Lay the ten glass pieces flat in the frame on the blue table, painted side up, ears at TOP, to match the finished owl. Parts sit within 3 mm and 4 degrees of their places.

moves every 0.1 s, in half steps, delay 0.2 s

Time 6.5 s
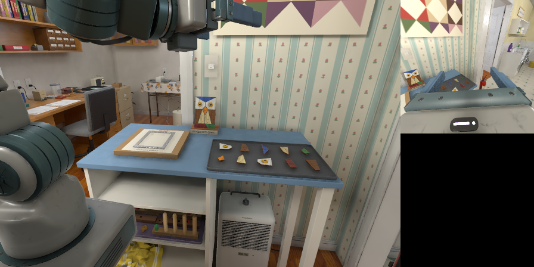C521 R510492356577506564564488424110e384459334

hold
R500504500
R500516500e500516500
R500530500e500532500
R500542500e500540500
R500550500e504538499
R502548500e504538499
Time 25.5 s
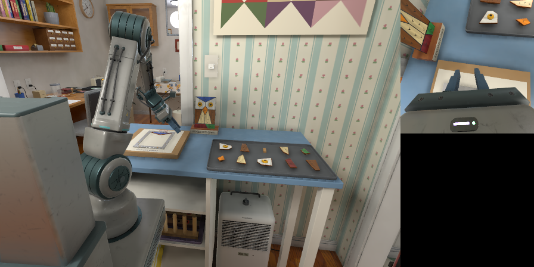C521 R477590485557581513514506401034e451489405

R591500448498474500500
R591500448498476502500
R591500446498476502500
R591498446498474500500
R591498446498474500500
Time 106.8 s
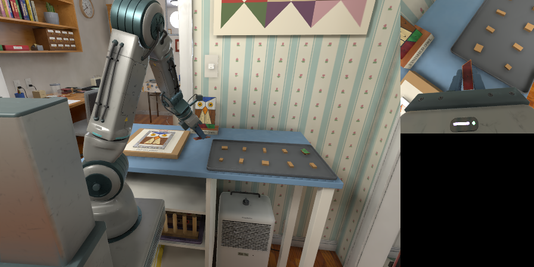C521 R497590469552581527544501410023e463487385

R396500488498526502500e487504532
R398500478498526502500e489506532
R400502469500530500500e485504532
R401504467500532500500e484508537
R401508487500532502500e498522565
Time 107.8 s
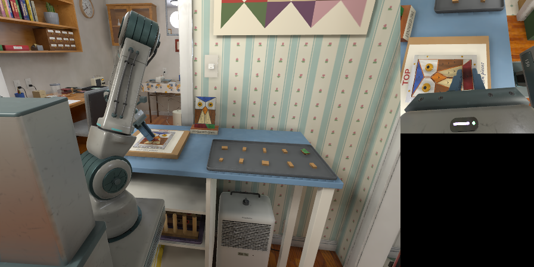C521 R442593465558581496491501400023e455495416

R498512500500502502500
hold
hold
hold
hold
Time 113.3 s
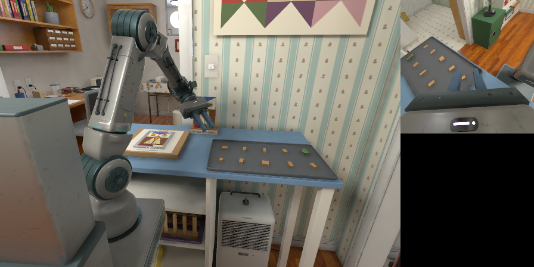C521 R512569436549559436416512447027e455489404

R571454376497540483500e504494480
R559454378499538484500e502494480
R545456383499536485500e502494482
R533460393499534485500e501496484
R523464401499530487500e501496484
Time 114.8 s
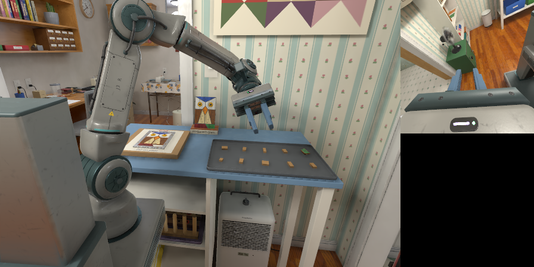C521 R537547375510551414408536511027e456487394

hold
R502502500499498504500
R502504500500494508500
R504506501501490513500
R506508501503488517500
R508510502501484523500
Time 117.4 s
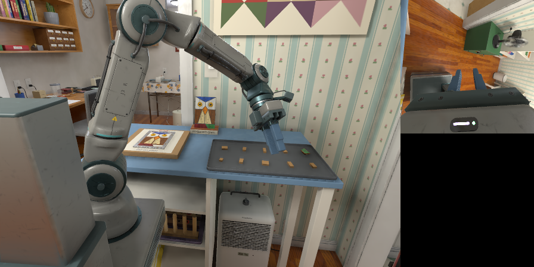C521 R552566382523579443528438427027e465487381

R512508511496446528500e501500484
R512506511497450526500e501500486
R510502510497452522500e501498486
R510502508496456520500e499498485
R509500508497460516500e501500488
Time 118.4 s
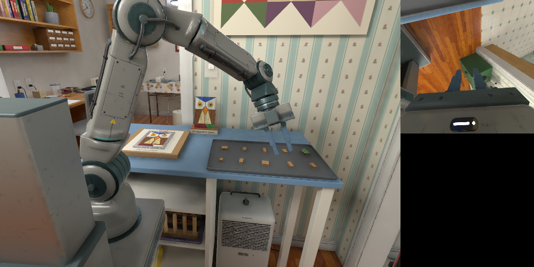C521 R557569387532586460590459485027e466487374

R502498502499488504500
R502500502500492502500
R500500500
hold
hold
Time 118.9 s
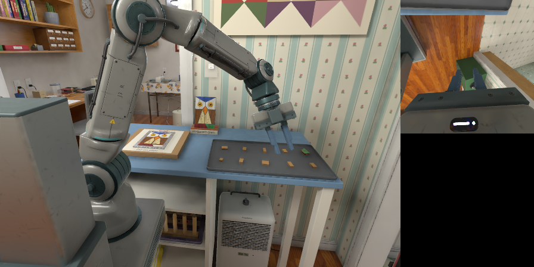C521 R558568388533587463593464499027e465486373

B499500503
B494500513
B487500529
R500500500 B481499544
R500500502 B476499555
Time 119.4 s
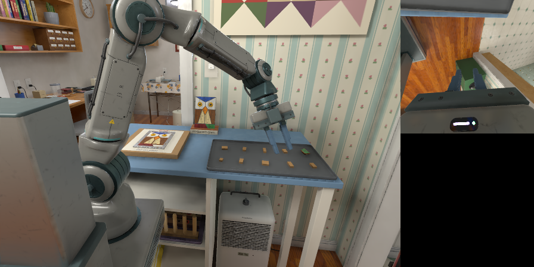C521 R557569390534587464593464502027e465486373

B472498562
B470498566
B470498567
B471499563
B475499557
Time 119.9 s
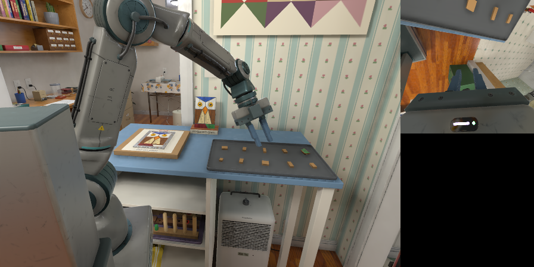C521 R547568403542587473590464523027e461486366

B480499548
B486499536
R500500500 B492500519
B497500503
R502500498 B499500489
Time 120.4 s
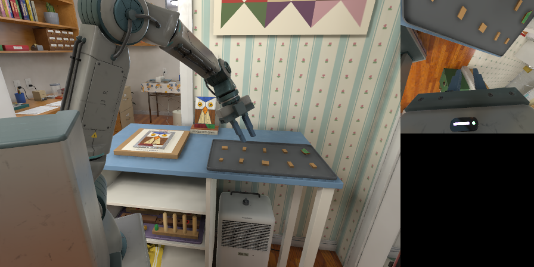C521 R537568411546587481585464539027e459486359

B497500476
B494500463
B492500451
R500500498 B491500440
B490501432
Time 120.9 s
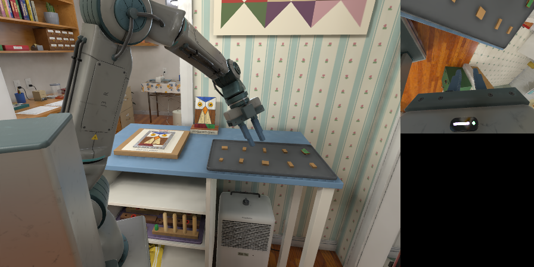C521 R544568401544587477587464532027e461486355

B489501426
B488501422
B488501421
R500500498 B488501422
B489501427
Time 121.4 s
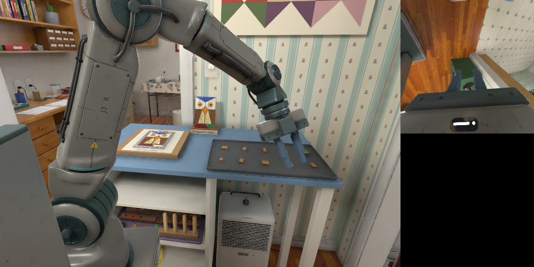C521 R560568365537587467593464509027e468486343

R500500500 B490501434
B491501442
B492500453
R500498502 B494500465
B496500479
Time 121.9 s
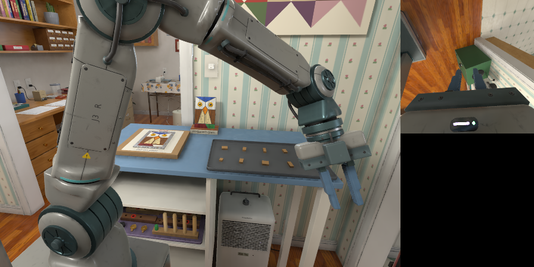C521 R567569326527587459592464484027e473486327

R499500504 B500500491
B509500497
B524500494
R501500504 B539500490
B549500487
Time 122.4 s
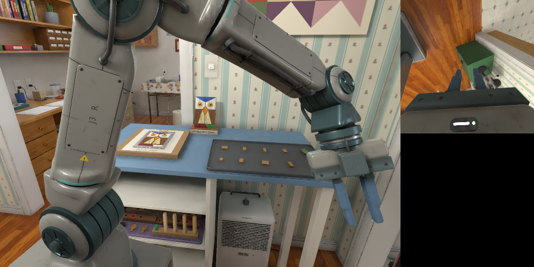C521 R568568322525587457591464480027e473486326

B551500486
B547500485
B536500488
B520500493
hold
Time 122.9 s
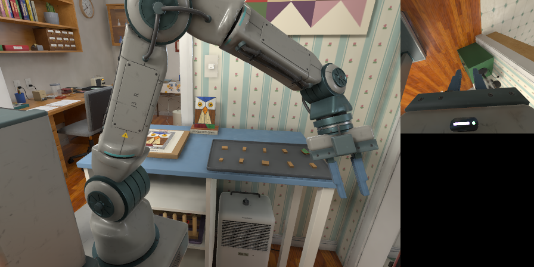C521 R575568340523587456590464475027e481486348

hold
hold
hold
hold
hold
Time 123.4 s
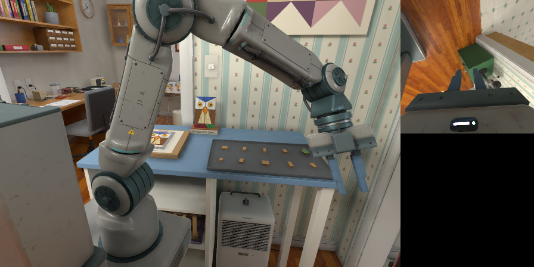C521 R576568341523587456590464475027e483486352

R501492506502500500500
R505484515504498501500
R514486542510496500500
R521496572516496501507
R529502594520494502500
R533502605524492501500
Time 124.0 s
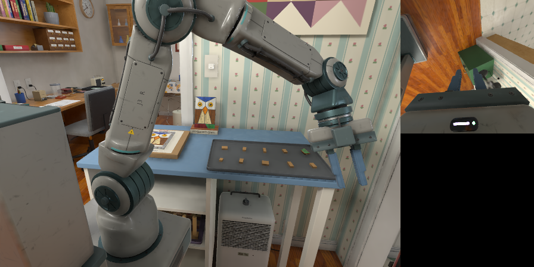C521 R578566346523589460590465474027e483486352

R534500609526492501500
R534500611526492503500
R534500611526490503500
R534502611526490503500e554530495
R534502609526490503500e565540483
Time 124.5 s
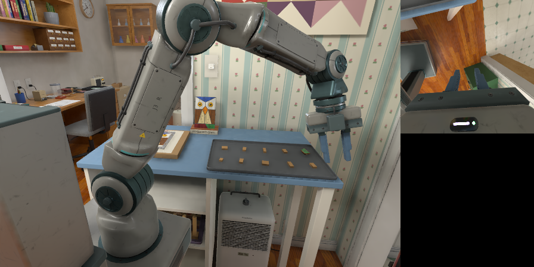C521 R586566374523596481593473474034e493491354

R536502608526490503500e572548479
R534500609524490503500e577556484
R532498611524490503500e574560497
R532498611524488503500e571562513
R532498611524488503500e566564526
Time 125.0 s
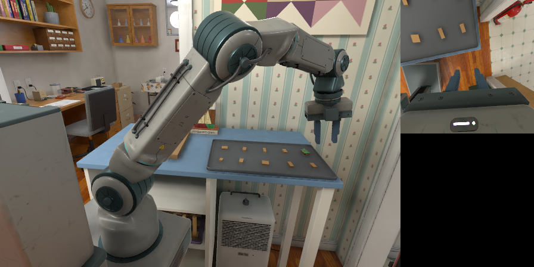C521 R596566407519598508596483478034e515505351

R532500611526488503500
R534502611526488503500
R532512611526488503500e553576560
R531526605524488503500e548582561
R528548592524488503500
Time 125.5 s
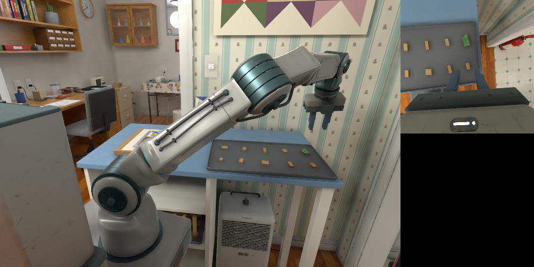C521 R604565433514594530598490485034e529520360

R522568578526486503500
R514588558525486505500
R511596537523486505500e532580484
R504584519520488502500e528568473
R503566507516492501500
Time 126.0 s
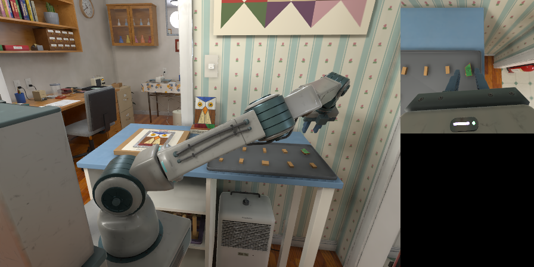C521 R610580457504586551600497496034e540541372

R499544504510496502500
R500528500506498501500
R498512500
R498504500
hold
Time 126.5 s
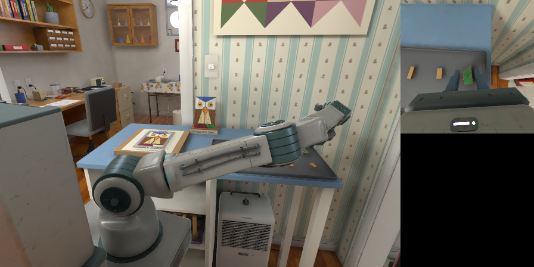C521 R611596459499579562600500502034e544554367

hold
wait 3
R500508498
R500516498
R500518500500498500500
R500512500
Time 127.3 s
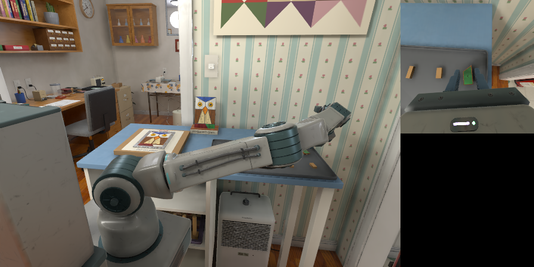C521 R611597459499578562600499503034e545554366

hold
hold
R500500500500500500485
hold
hold
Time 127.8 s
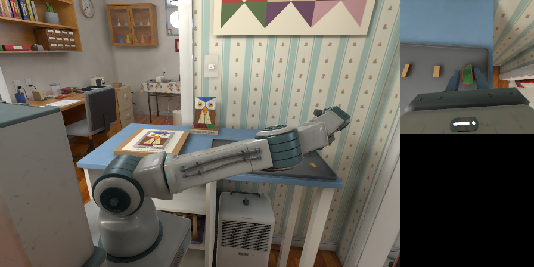C521 R611600459498578562600499504032e545556366

R500500500500500500493
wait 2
R498486500
R492470500500496500500
R469458502500488500500
R442458504500482500500
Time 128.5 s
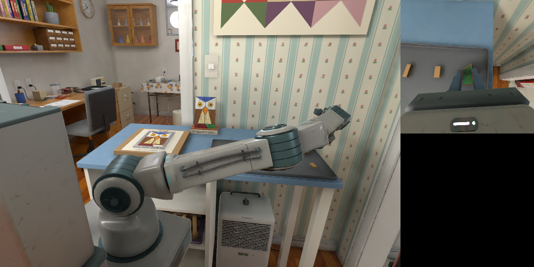C521 R611598459498578562600500504023e545555366

R414466502500478500500
R395478504500474500500
R387488504500472502500
R385494504500472502500
R385498504500472502500
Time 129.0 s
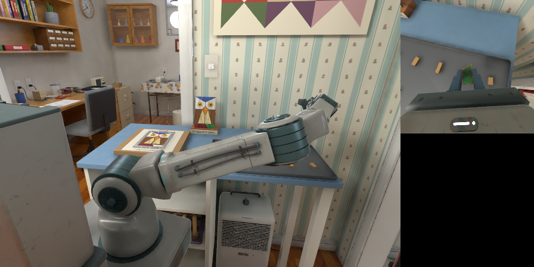C521 R588590460485579560597499525023e542546355

R385498504500470502500
R385500504500470502500
R385498504500472500500e493482486
R387498504500472500500e492482490
R387498504502472502500e495488497
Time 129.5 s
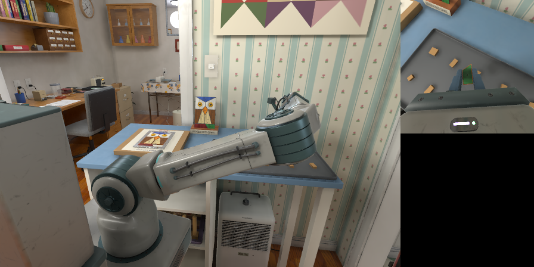C521 R560590461472579554588499547023e541542349

R387500504500472502500
R387498504500472500500
R385500504500472500500
R387500504500472502500
R389498503500472502500
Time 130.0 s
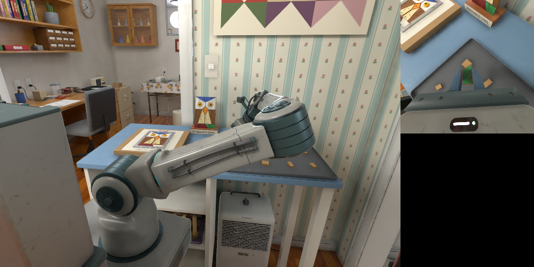C521 R529590462459579545573499568023e539538349

R389498503500472502500
R387498503500472500500
R389500503500474500500e496488540
R389500503500474500500e494488546
R389500505500472502500e495492552
